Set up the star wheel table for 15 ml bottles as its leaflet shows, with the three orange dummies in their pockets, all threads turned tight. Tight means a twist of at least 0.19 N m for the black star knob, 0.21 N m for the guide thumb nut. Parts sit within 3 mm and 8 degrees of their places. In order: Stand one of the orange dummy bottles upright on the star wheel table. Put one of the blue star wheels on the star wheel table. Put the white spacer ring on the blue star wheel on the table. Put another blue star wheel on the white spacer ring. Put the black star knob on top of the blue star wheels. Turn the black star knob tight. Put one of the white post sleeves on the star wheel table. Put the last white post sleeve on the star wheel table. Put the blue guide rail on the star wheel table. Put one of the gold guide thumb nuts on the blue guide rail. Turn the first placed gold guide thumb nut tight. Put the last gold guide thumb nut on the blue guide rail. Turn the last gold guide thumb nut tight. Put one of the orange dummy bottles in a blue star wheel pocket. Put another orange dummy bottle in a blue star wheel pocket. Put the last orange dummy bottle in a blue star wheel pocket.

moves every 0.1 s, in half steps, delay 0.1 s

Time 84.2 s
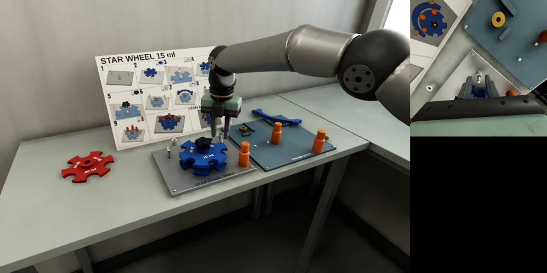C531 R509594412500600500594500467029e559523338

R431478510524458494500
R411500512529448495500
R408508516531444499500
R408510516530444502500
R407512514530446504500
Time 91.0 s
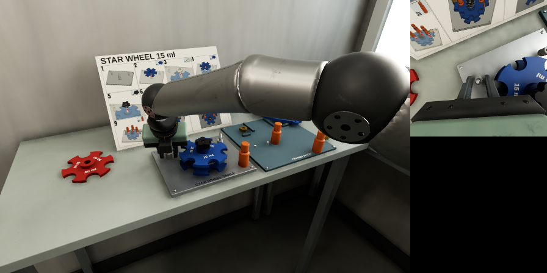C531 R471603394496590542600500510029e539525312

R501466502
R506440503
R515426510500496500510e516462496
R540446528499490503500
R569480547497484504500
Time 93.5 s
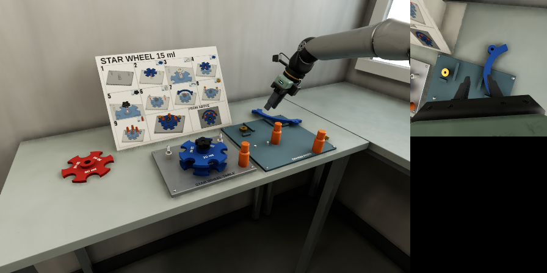C531 R559592455460591513567519572039e604524360

R500518500
hold
hold
hold
hold
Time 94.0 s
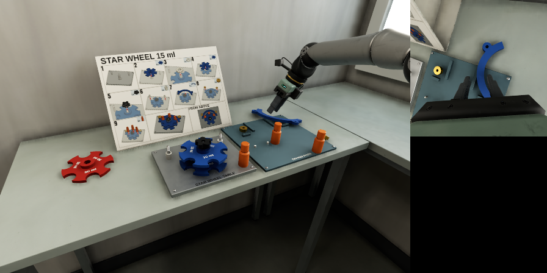C531 R561595456460591513566519573039e605528362

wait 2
R500512500500498500500
R500524500501496502500
R500528500
R500524500
R498518501502500499500
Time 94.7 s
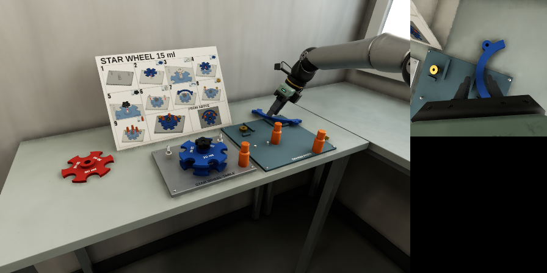C531 R561600456460591512565519574039e606529362

R500510500
hold
R500502500
R500502500500500500461
hold
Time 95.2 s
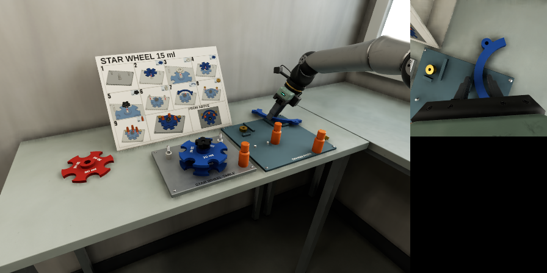C531 R561602456460591513565518574039e606530362

hold
hold
hold
hold
R500486500
R501472497500506500500
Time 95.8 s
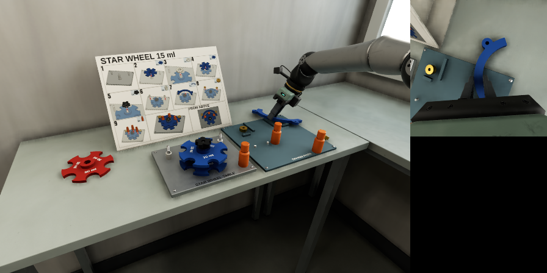C531 R561602456460591513565518574020e606530362

R507470487504526498500
R513476477504546495500
R518488470505558493500
R520500469505564493500
R520506466505566493500
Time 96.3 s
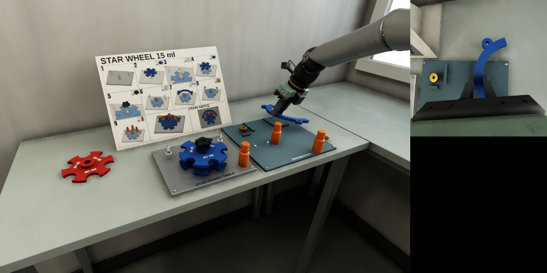C531 R564597451471591529588513546020e604512354

R520506466502566492500
R520506466502564492500
R520504466501564490500
R520504466501566490500
R519506467500566491500
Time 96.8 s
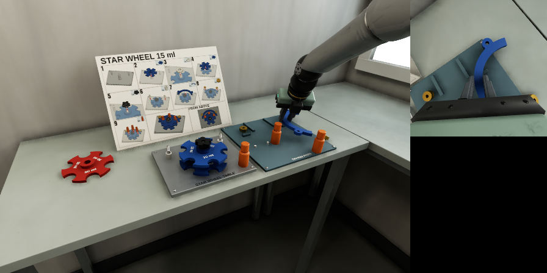C531 R570598442497591541599507493020e585501340

R519510467497562490500
R516512471497556490500
R510520481499538494500
R504524491501516497500
hold
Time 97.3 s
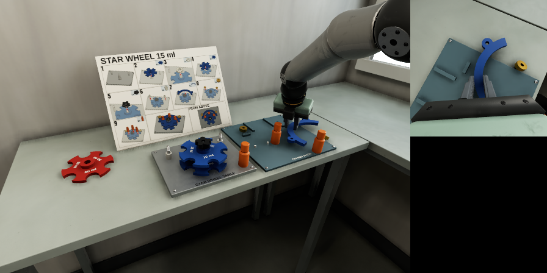C531 R574602435524591535582500443020e566507333

hold
R500500500
hold
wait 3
R500504500
R500508500499500498500
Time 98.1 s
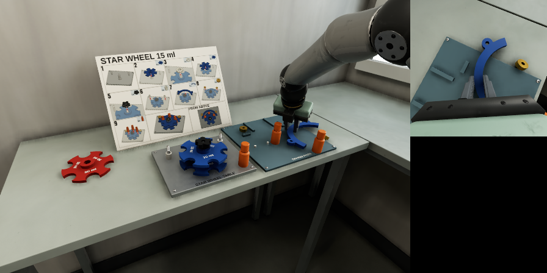C531 R574603434524591535582500442020e565509334

R500510500
hold
R500502500
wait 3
R500502500500500500516
hold
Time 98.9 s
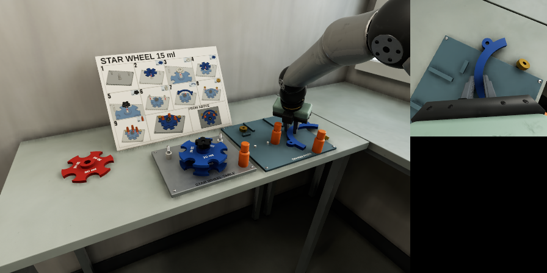C531 R574604434525591534582499442020e565510334

hold
hold
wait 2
R500484500
R501468502500496500523
R507460505496476502500
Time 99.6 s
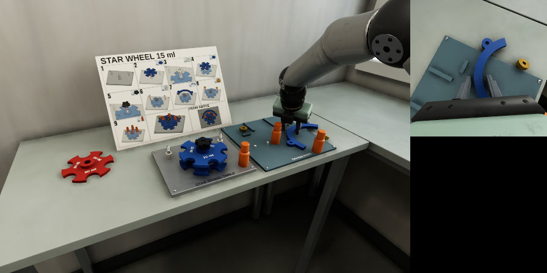C531 R574603434525591534582499442036e565509334

R515464510491454505500
R521476514488438507500
R521488514487432505500
R521496514486430503500
R520496512485430501500e577498533
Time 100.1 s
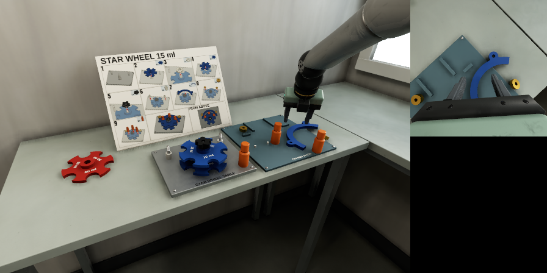C531 R578596437507594534598499483058e583499338

R521496514486430499500
R520498512485428497500
R523498513486428496500
R523498513487430493500
R522498511488430491500
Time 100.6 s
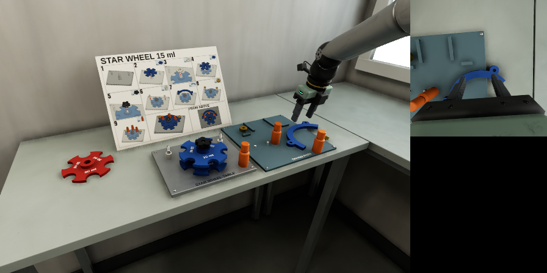C531 R584595440490598518588499548058e601502347

R523498513490430490500
R526496513492430489500
R523498513492430489500
R523502513493432488500
R523506513497436486500
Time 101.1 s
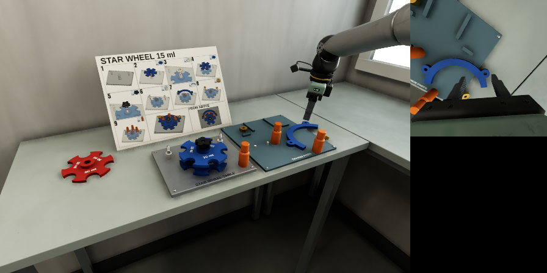C531 R590594444494600503539500592058e608513356

R513518507500458491500
R504530503500482496500
R503522501
R498506501500500500500
hold
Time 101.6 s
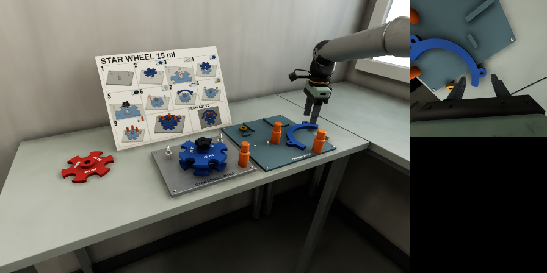C531 R594599446500600500507500600058e608519359

hold
R500502500
hold
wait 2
R500510500
R500522500
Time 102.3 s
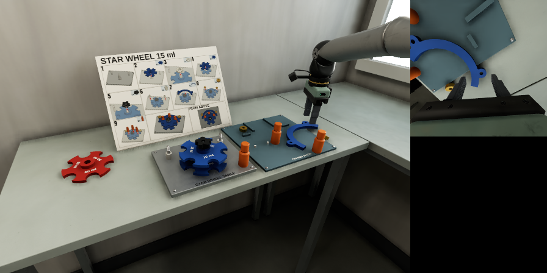C531 R593599446500600500507500600058e608519359

R500528500
R500526500
R500518500
R500510500
hold
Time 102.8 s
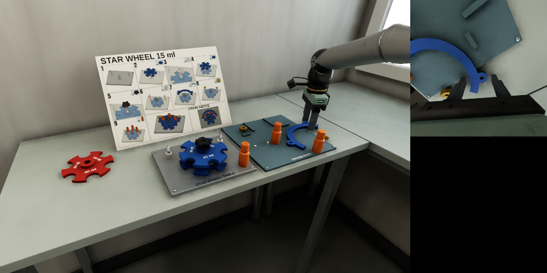C531 R593605446500600500507500600058e608522360

hold
R500500500500500500460
R500500500500500500460
R500500500500500500460
R500500500500500500490
R500500500500500500490
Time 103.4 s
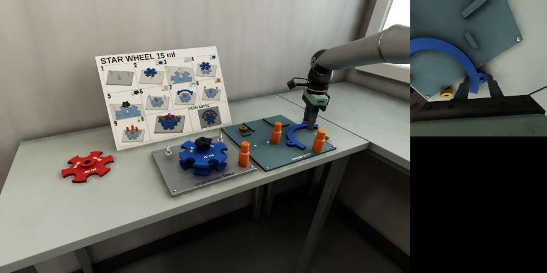C531 R593605446500600500507500600039e608522360

R500500500500500500490
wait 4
R500484500
R498464501
R496436500
R491416496
R473410488500504500500
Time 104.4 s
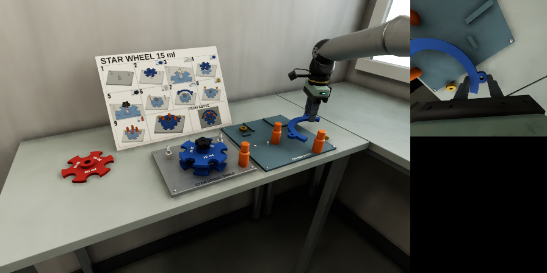C531 R593595446500600500507500600039e608519359

R450420479500510500500
R428444468498514501500
R414470463498516501500
R407488459500516500500
R405494458500516500500
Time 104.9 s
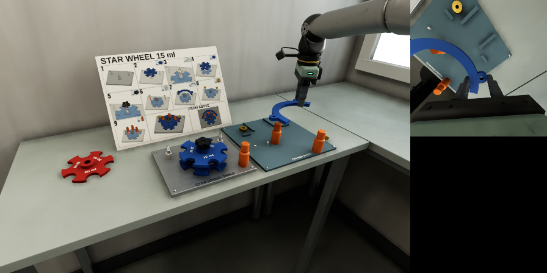C531 R578580439500600500517500599039e601510352

R405498458498516501500
R403498459498516501500
R405498458500518500500
R404496457500518500500
R405498458500516500500
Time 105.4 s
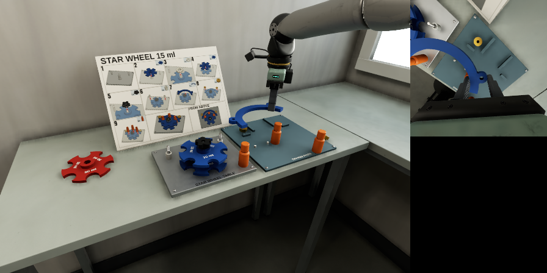C531 R549579426500600500534500594039e588506346

R406498460500516500500
R405498458498516501500
R405498458498516501500
R408504461500516500500
R416512463501516502500
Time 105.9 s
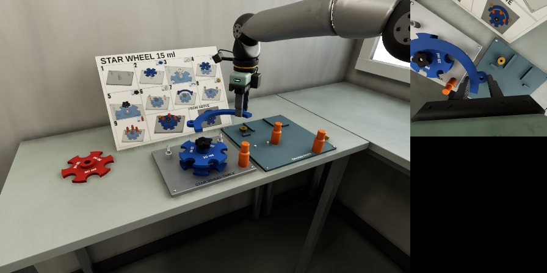C531 R523578415500600499548500588039e574509341

R439522472501512502500
R464530483500506500500
R477534492500504500500
R486538496
R495536498
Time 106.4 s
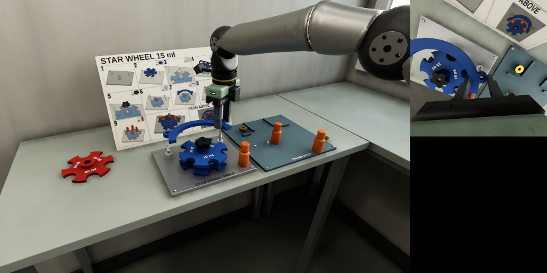C531 R510586409500600500556500583039e566515339

R499530498
R499516498
R500504500
hold
hold
R500500500
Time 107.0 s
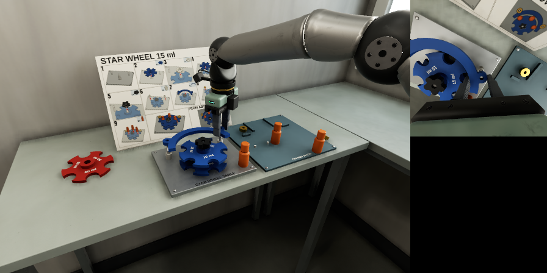C531 R510591409500600500555500583039e565517339

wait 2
R500506500
R502512499
R502516499
R500516500
R500524500499500498500
R500528500
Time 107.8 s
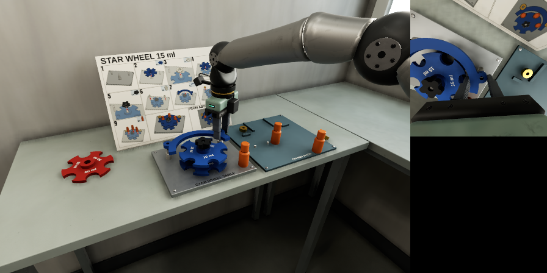C531 R510594409500600500556500583039e565518340

R500524500
R500514500
R500508500
R500502500
hold
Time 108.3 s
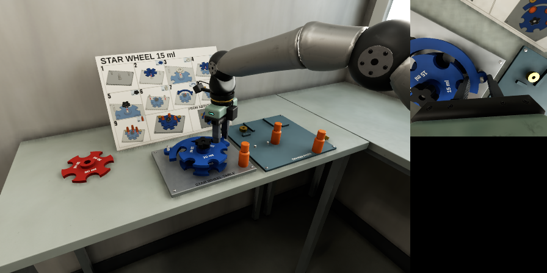C531 R510599409501600500555500583039e564520340

hold
R500502500500500500510
R500502500500500500509
hold
hold
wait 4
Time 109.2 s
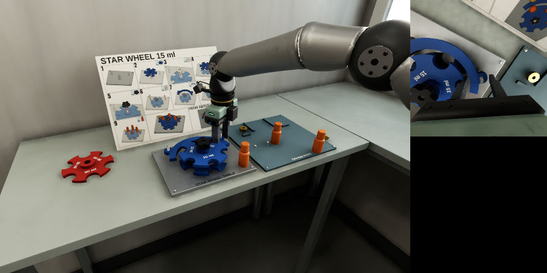C531 R510600409501600500556500583048e564520340

hold
R500484500
R502464499
R507438501501498502500
R520424503502494504497
R549436507504486507500
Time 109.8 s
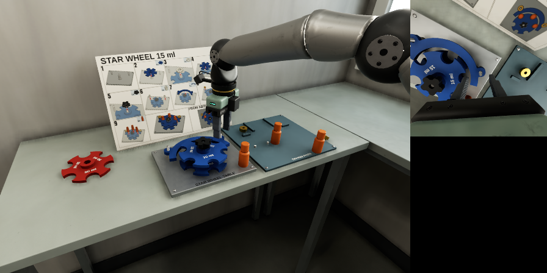C531 R511590409500600500554500584048e565516339

R578462514506478511500
R594486517506472515500
R595500516506470515500
R597506515506470515500
R597506515504470516500
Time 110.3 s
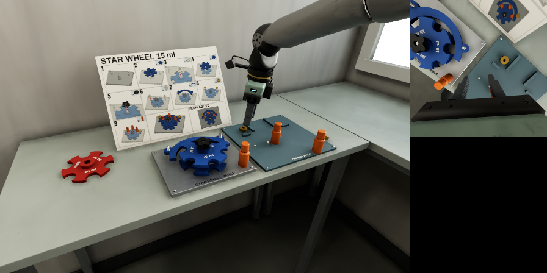C531 R533583413488599504533500594045e583498337

R598506517504470516500
R598506517504470516500
R597506515502470517500
R597506515500472516500
R598506517500472516500
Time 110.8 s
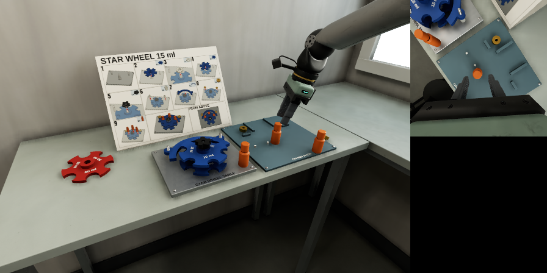C531 R560585418471596502506500600045e606492340

R597506515500470516500
R599506515498470517500
R597508515498470517500
R594512515497470515500
R587520514496474514500
